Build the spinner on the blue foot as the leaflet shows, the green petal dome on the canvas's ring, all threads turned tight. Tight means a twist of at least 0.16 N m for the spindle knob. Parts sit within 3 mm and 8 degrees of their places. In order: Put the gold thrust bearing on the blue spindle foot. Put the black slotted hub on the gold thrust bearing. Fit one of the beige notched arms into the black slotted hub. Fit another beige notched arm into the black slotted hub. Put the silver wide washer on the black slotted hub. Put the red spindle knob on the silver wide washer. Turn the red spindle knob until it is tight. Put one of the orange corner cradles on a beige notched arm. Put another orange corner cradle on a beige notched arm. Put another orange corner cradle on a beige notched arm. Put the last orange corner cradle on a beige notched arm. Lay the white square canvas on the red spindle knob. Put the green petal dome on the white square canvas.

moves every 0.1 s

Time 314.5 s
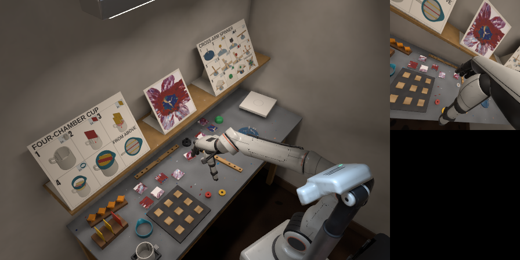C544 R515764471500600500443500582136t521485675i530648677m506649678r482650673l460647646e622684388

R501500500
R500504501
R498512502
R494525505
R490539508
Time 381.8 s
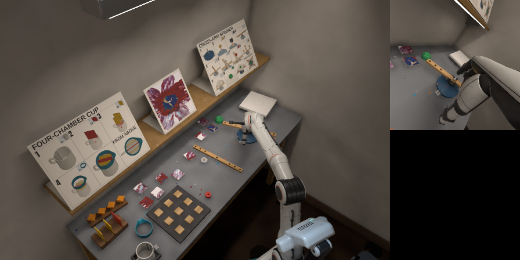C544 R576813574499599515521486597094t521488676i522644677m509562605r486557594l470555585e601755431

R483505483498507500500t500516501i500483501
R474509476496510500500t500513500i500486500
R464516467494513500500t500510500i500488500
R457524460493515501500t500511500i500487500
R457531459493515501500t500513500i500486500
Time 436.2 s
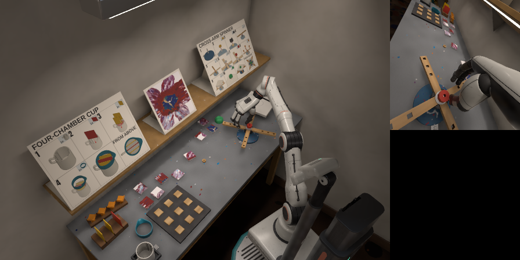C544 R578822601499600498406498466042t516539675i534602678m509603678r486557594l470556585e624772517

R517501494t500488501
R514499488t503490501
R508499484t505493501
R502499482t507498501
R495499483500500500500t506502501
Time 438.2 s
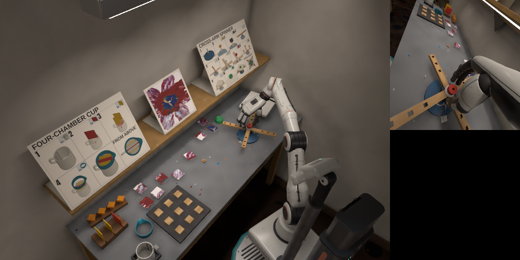C544 R587823599498600498406498467052t519529677i534602678m509603678r486557594l470556585e627769514

Rt503502500
hold
Rt501501500
R496499492
R489499483
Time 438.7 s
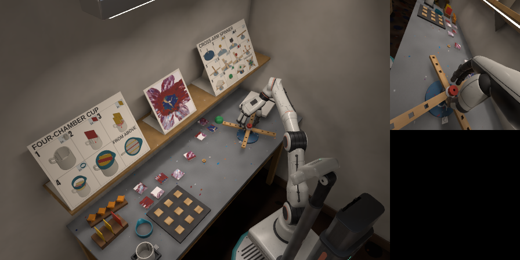C544 R586823598499600498406498467050t521531677i534602678m509603678r486557594l470556585e627769513

R485498479
R486498483
R484499490t501506499
R482499496t500509499
R482499503t496511499
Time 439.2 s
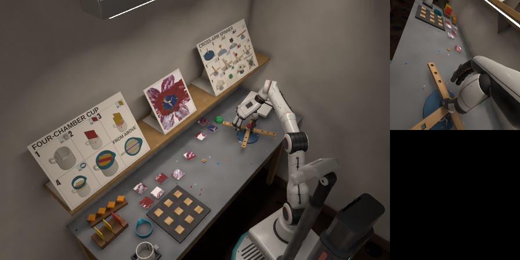C544 R578822591500600498405499468056t530524677i534602678m509603678r486557594l470556585e625764507

R483499509t492513498
R489500515t489509498
R498501519t488501499
R506502518t491496501
R512501515t494493501
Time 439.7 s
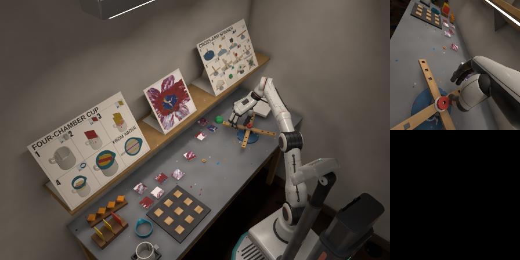C544 R574822599499600498406499467040t517540675i534602678m509603678r486557594l470556585e622770515

R517500509t497490502
R520500504t500490502
R518500496t503492502
R515499490t505495501
R508499485t506497500
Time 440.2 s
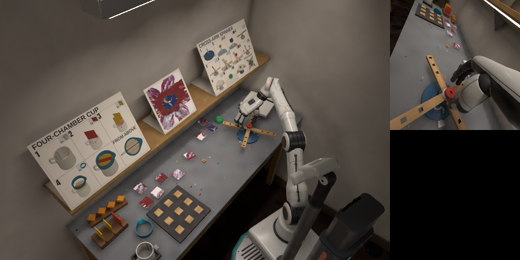C544 R583823598499600498406498467053t516527677i534602678m509603678r486557594l470556585e626769514

R502499482t505499500
R496499482t506502500
R490499485t506505500
R485499490t504507500
R482499496t502509499
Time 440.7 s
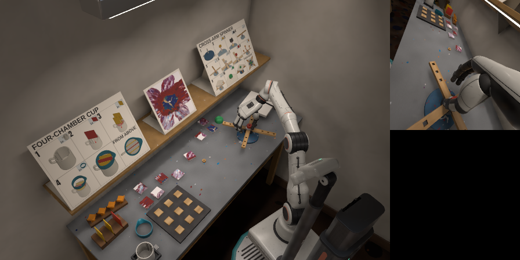C544 R579823591499600498406499467058t527523678i534602678m509603678r486557594l470556585e626764507

R482499503t498511499
R484499510t494512498
R490500515
R496500518
R505501518t489496501
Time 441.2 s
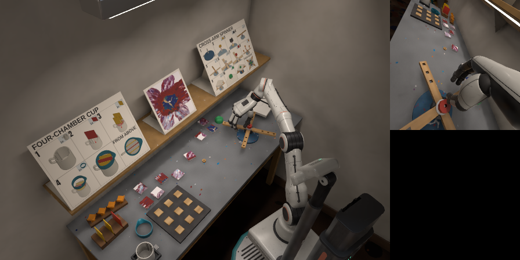C544 R573822597499600497406498467039t525542675i534602678m509603678r486557594l470556585e622769513

R512501516t490492501
R517501510t492488502
R520501504t497486502
R522500497t501489502
R526500493t504493501
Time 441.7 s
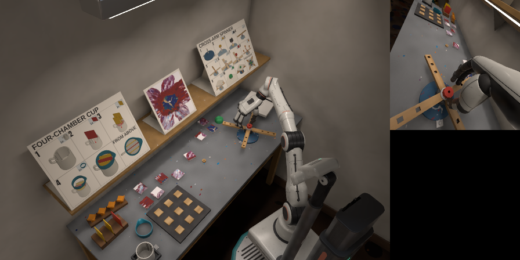C544 R583823600499600498406498467053t516528677i534602678m509603678r486557594l470556585e625771516

R520499494t505499500
R509499497t505503500
hold
hold
R499499499500501500500i500501500
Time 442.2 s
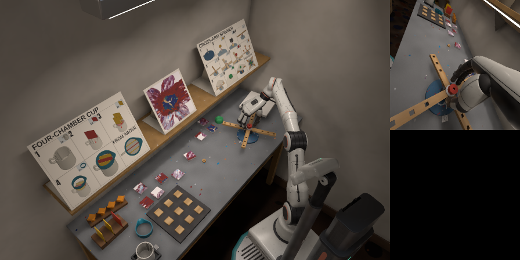C544 R587823599499600498406498467050t521530677i534602678m509603678r486557594l470556585e627769514

R499499499500506499500t500503500i500500501m500499500
R500499499501512499500t501509499i500497500m500496499r500500498l500500498
R500498499502514499500t500502500i500499500m500499500r500500501l500499500
R500498499502514499500i500499500m500499500r500500501l500500501
R500498499501508500500
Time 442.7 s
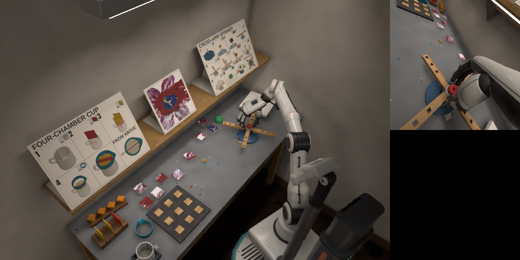C544 R587823599501600499401500487045t521534677i534601678m509600678r486557594l470555585e628764507

hold
hold
R500499499501500500500
hold
hold
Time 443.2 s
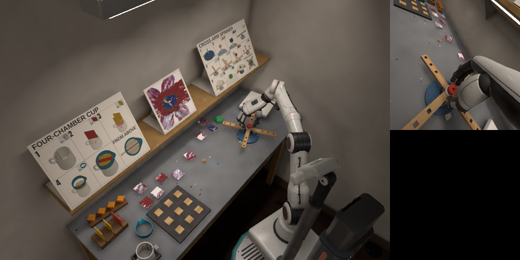C544 R586823599500600500401500488046t521533677i534600678m509600678r486557594l470555585e628763506

Rt500503500i500497500m500498500
Rt500505500i500494500m500496500
Rt500505500i500494500m500496500
Rt500505500i500494500m500496500
Rt500504500i500494500m500496500
Rt500505500i500494500m500496501
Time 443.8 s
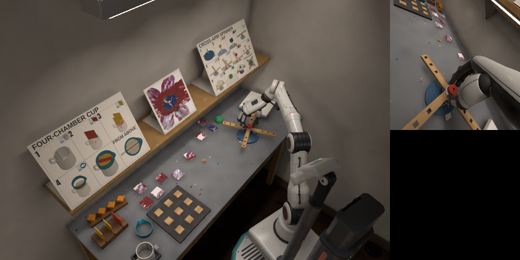C544 R587823599500600500401500488032t522539677i534591678m509594678r486557594l470555585e628763506

Rt500499500i500494500m500496501
Ri500494500m500495500
Ri500499499m500494499
Rm500494499
Rm500495500
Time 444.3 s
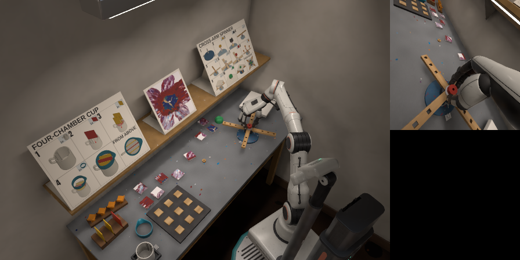C544 R586823599500600500401500488028t521538677i534588678m509587678r486557594l470555585e628763506

Rt500508498i499495499m500498499r500500499l501500499
Rt501518496i498490498m499494497r500500496l501501496
Rt502526492i498487496m499490494
R501499499500502500500t501520495i498490497m499491496r500500496l501501496
R501499499500510500500t501518495r500500496l501501496
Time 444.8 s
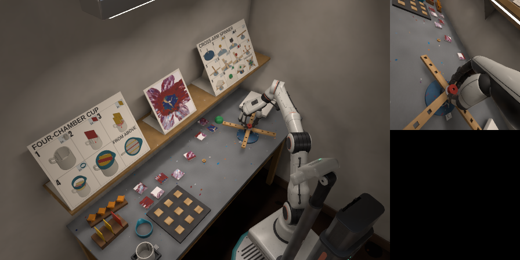C544 R586823599500600500401500489023t521541676i534586678m508586677r486557590l470557581e628763505

R501499499500520500500t502519495i498489497r500500496
R501499500501528500500r500501496l500500497
R501499500501533500500t505521494i498489497m500490496r500501496l500500497
R501500500502531500500t506524493i497488496m500489495r500501496l500501497
R501499500502525500500t508525493i497487496m500488495r499501496l500501497
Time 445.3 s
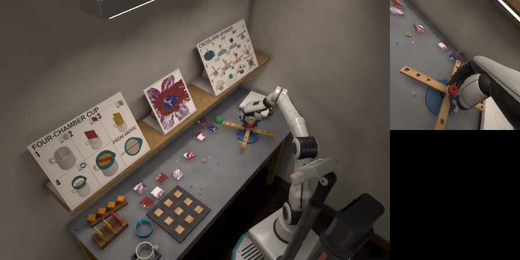C544 R586823599500600498409500542022t516542676i534585678m508586677r486558583l470558575e630754490

R501499500502514500500t509525493l500501497
Rt511525493r499502498l500501498
hold
hold
R501499501501507499500t512525493r500502499
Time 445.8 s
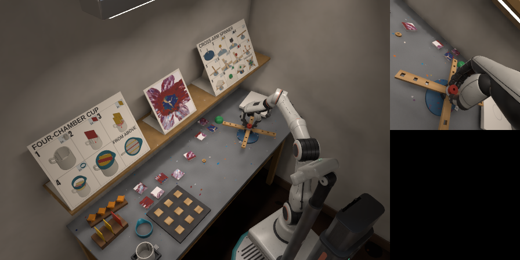C544 R586823599499600499413500550022t516542676i534584678m509586677r486560580l469559572e630752485

R501499501501513499500
R501499501501516500500t513525492i497487495
R501499501501515500500
R502499501501509500500
Rt517525493
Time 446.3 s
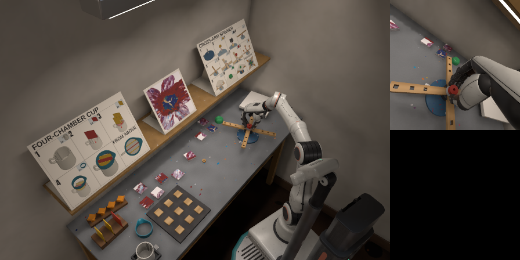C544 R586823599499600500425499566020t514543675i535583677m509586677r486561580l469559572e630751479

R502499501501502499500
hold
Rt519525493
R502499502500503500500
R502499502500507500500t520526492i495487495
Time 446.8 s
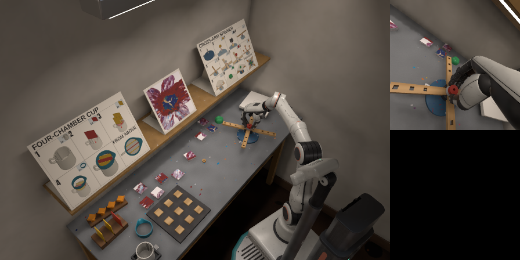C544 R586823599499600500426499567021t515543676i535583677m509586677r486561580l469559572e630750479

R502499501500512499500
R502499502501515499500
R502499502501515500500
R502499502501510500500
hold
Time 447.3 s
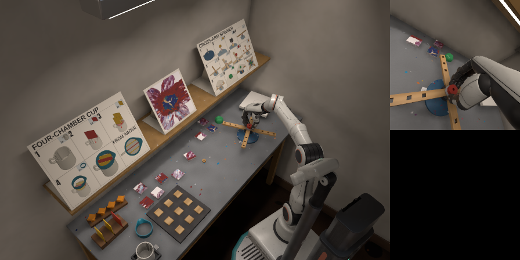C544 R587823599499600500441499580022t517542676i534585678m509585677r486561580l469559572e629749475

hold
R500499500500502499500t513520494i498489496m499492496
Rt505507499i499496499m500497499
Rt500499500i500501500m500501500
Rt500499500i500502500m500502500
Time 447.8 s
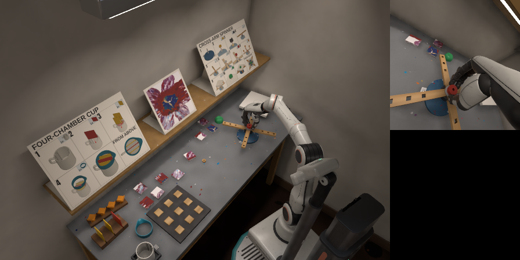C544 R587823600500600500441500581025t516540676i534586678m509586677r486561580l469559572e629749475

Rt501499500i500502500m500502500
Rt501498500i500502500m500502500
Rt502495500i500507500m500507500r500499502l500499502
Rt504490500i500513500m500512500r500500505
Rt504491500i500512500m500512501r500498505l501497507
Rt503497500r500495506l501498505
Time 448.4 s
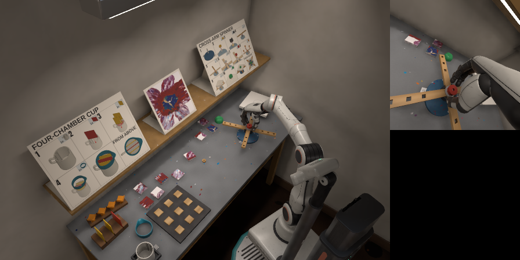C544 R587823600500600500442500581047t520530676i534599678m509599677r486560584l469557576e629749474

Rr500497506
Rm500501500r500498505l501500502
Rm500501500l501500502
R501498499r500500503l500500502
Rl500500502
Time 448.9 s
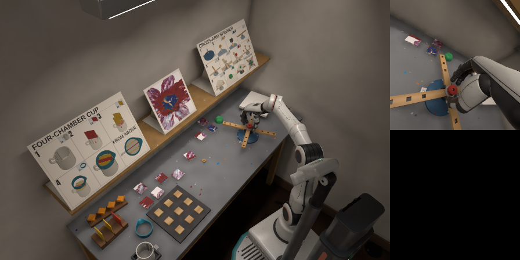C544 R587823600500600500442500581050t521531676i534602678m509602678r486556591l469556581e629749474

Rr500501502l500500502
R500499499r500501502l501500502
R500498499l501500502
R500497499
R500492500
R498486498
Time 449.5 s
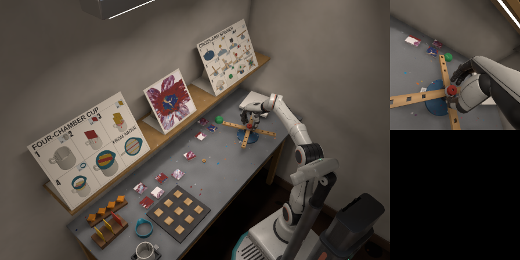C544 R587821600500600500442500581050t521531676i534602678m509602678r486557594l470556584e629749474

R488480492500501500500
R475475486500502500500
R463469479500503500500
R457467475500503500500
R463472479500503500500
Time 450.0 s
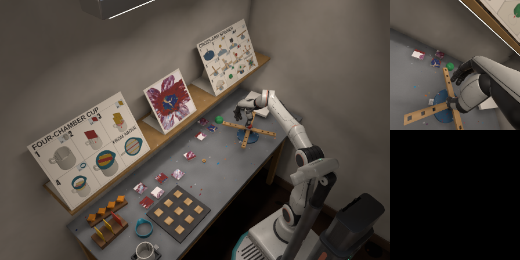C544 R574809593500600500445500583050t521531676i534602678m509602678r486557594l470556584e628748468

R474481485500503501500
R488491492
R497496498
R500500500499500500500
R501500500
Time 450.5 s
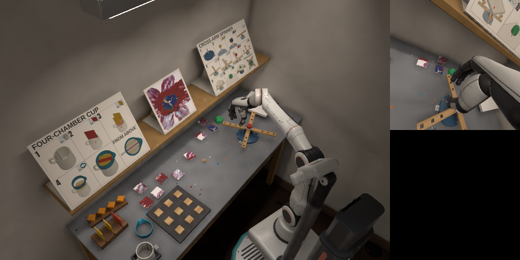C544 R565802587500600500448500585050t521531676i534602678m509602678r486557594l470556584e628748467

hold
R501499499
B498506500
B495517500
B492529500
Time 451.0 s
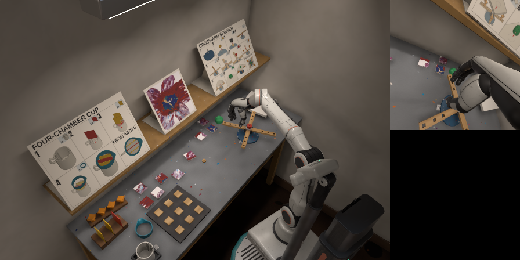C544 R563802585499600499448500585050t521531676i534602678m509602678r486557594l470556584e626748465

B489539500
B486547500
B484554500
B483558500
B482561499
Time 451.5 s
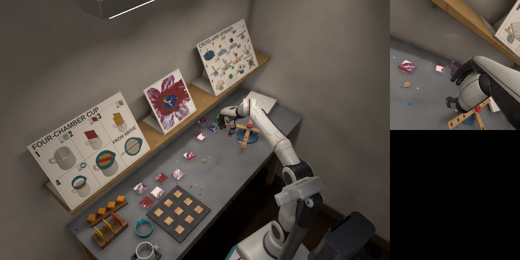C544 R545802564499600500448500585050t521531676i534602678m509602678r486557594l470556584e608748444

B482562499
B484558500
B485553500
B486547500
B488539500
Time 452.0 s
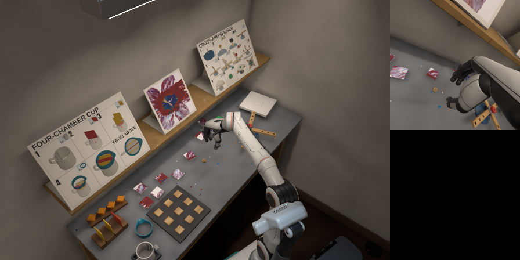C544 R525802539500600500448500586050t521531676i534602678m509602678r486557594l470556584e588748419

B492528500
B496517500
hold
hold
hold
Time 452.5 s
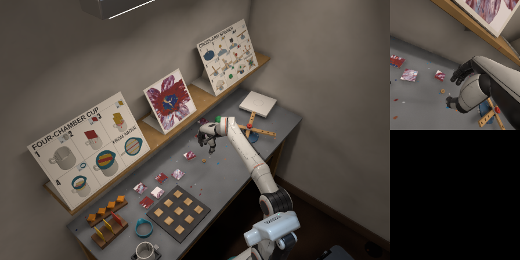C544 R520802533500600500448500586050t521531676i534602678m509602678r486557594l470556584e582748413

hold
hold
Rt500498501i499504501m500498499
Rt500486503i497517503m499481487
Rt500470502i495531502m498465464
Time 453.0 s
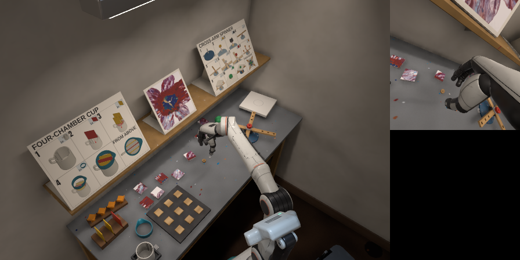C544 R519802533500600500448500586059t521521679i532614681m508588669r486557594l470556584e582748413

Rt501465499i491536498m499469446
Rt501474497i492522497m500482452
Rt500482496i495514496m501494470
Rt500491498i497506498m501499486
Rm501500493
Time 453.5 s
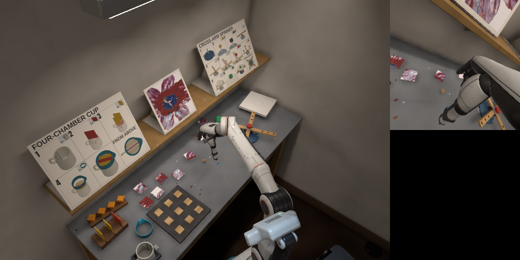C544 R519802533500600500448500586099t521484675i523648676m508562608r486557594l470556584e582748413

hold
R500500499t500508502i499497501
R496500496500502501500t500511501i499493501m500500499
R489501492500505503500t500512501i500488501
R479502486500509505500t500511500i500489501
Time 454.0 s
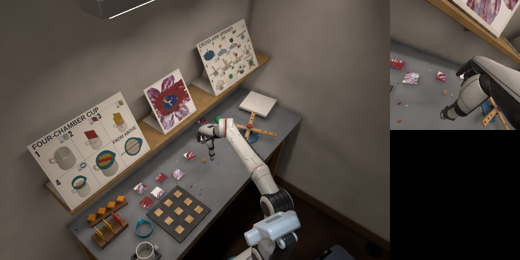C544 R517803531497600500451499587083t522496677i521639678m509562606r486557594l470556584e583748411

R470504480499513506500t500511500i500488500
R460506474498516508500t500511500i500489500
R453507469497518510500t500511500i500490500
R445509464495519511500t500511500i500489500
R439510461492519512500t500510500i500489500
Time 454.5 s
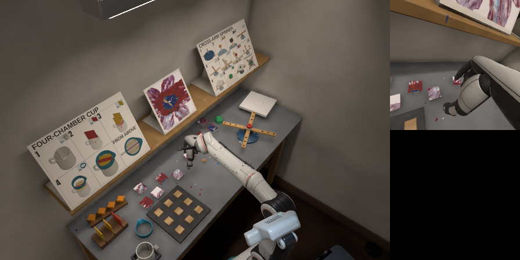C544 R490807514479598497484500599054t522515677i521618678m509562605r486557594l470556584e583748406

R432514458489517513500t500509500i500489500
R430515457489513514500t500509500i500488500
R432515456492508515500t500509500i500488500
R437514457498503515500t500509500i500494500
R444513462504500515500t500503500
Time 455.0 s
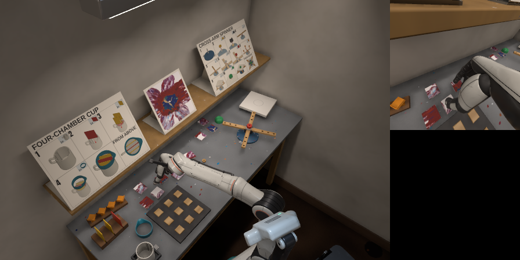C544 R452815490455589492500509600032t522529677i522603678m509562605r486557594l470556584e575749409

R451513466508499514500t500504499i500492499m500500499r500500499
R453513468508499514500t500502500i500496500m500500501
R449515469506500513500t500505499i500495499m500500501
R444518471503501512500t501514497i501488497m500500497r500500497l500500498
R447518477498501510500t500501500i500499500m500501500r500500501l500499501
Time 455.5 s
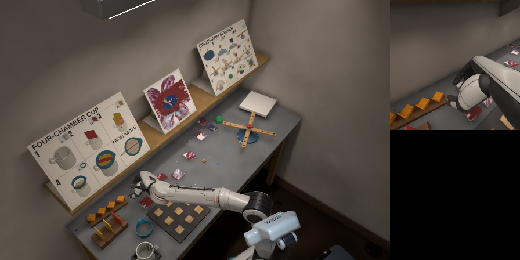C544 R422823473437577501500499600016t522539675i522592676m509562603r486557592l470556583e565751409

R456515485493502507500t500505499i500495499m500500498r500500498l500500499
R472509493493502504500t499494502i499508502m500500502r500500502l500500501
R487504498495501503500
R497500501
hold
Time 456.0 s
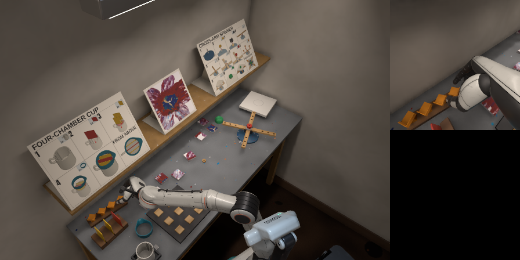C544 R411827469433574496502507600025t521534677i522599678m509562605r486557594l469556584e554754411

R501498501
hold
hold
R502502501
R502505501
R501509501
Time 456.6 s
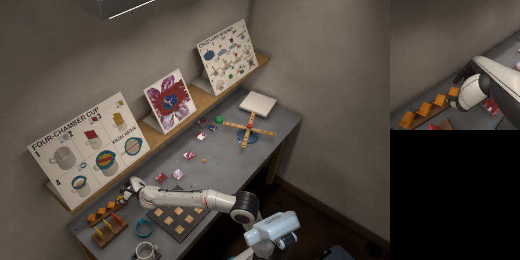C544 R411828470433574496502507600026t521534677i522600678m509562605r486557594l469556584e553755411

R501510501499500500500
R501509501
R501505501
R501502500
hold
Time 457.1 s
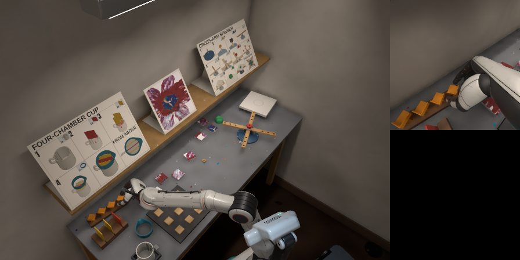C544 R411833470433574495502508600026t521534677i522600678m509562605r486557594l469556584e552755412

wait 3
R502498500
R502498501
R502498501
hold
hold
Rt500502500i499498500
Rt500507500i500494500
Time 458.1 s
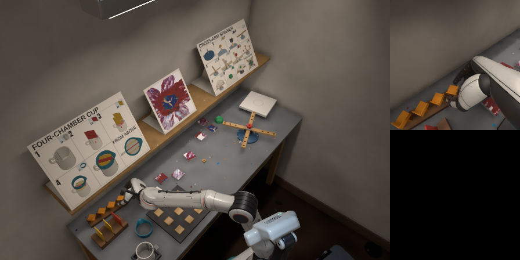C544 R411832470433574495502508600024t521535677i521599679m509562605r486557594l469556584e552755412

Ri500493500
Rt500506500i500493500
Rt500505500i500493500
Rt500501499i500497499
Rt501508498i501490497m500500498r500500498l501500499
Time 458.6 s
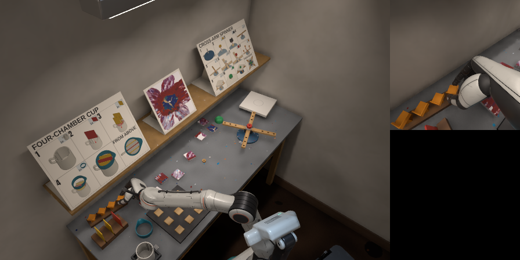C544 R411832470433574495502508600015t521540677i522592679m509562605r486557594l469556584e552755412

Rt501516496i502484495m500499495r500500496l501501496
Rt502520494i503482494r500500496
Rm500500495r500500496l501501496
Rt502520495i503481495m500500495r500500496l501501497
Rt501519495m500500496r500500496l500501497
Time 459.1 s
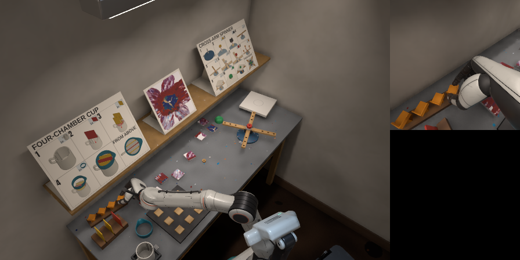C544 R411832470433574495502508600013t522542676i522591678m509561597r486557587l470557578e552755412

Rm500500496r500501496l500501497
Rm500500496r500501496l500501497
R501497500i503480494m500500496r499501496l500501497
R501494500m500501496r499501496l500501497
R502490500
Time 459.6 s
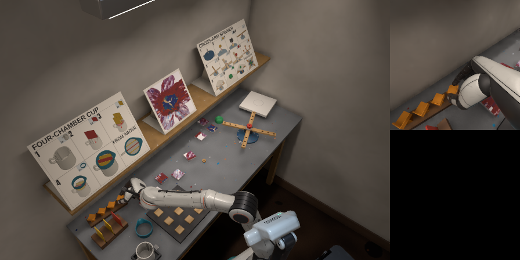C544 R411831470433574495502508600013t521542676i522591679m509562591r486558581l469559573e553755412

R502488499t502518495m500502498r500502498
R502484498502499501500
R503480497506498502500
R508472497511498504500r499502499l500500499
R513464496515498506500
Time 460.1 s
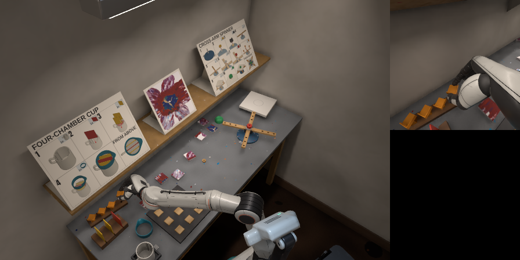C544 R413819470430571502499496600014t521542676i522591679m510564590r486561579l469559572e557753410

R521468502512501506500
R529482511505505504500
R539492521500509502500
R548495528497512502500
R556495533496514501500
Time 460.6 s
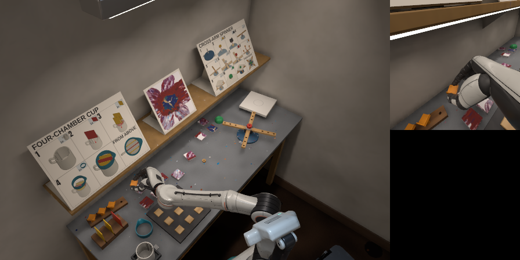C544 R433811480427566516514491599014t521542676i522591679m510564590r485561579l469559572e572749406

R559495534496514501500
R560495534496514501500
R560496534496515501500
R560496535496516500500
R559495534496515500500
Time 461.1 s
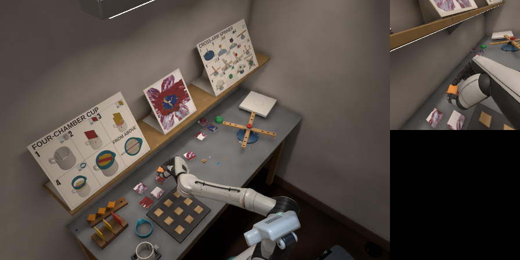C544 R461809498430566529536498593014t521542676i522591679m510564590r485561579l469559572e587747402

R557495533496515500500
R553496531496513500500
R548496530497511499500
R547496529497508498500
R547496530497506496500
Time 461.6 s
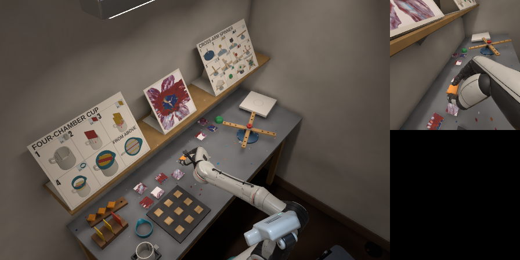C544 R490807516437568537554504584014t521542676i522591679m510564589r485561579l469559572e593748396

R549495533498504495500
R553494536497502495500
R555494537497502494500
R557494538498502494500
R558494539498503494500
